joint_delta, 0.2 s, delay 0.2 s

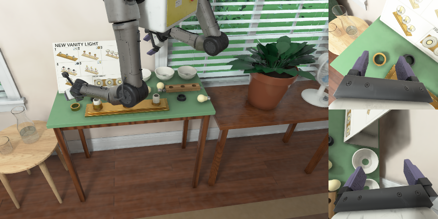R joints -40 -3 13 131 32 -50 99, 268 -257 230, 72 19 -67, 64 -56 53, 94. L joints -16 8 2 94 38 -34 140, 409 252 109, 72 -27 -64, -35 -94 0, 68. Torso joints 619. Base. Camera -544 908 874, 39 -67 -63, -85 -52 2

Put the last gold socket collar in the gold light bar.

R500501500499501500500500 L534511474414528553476500 B500500500
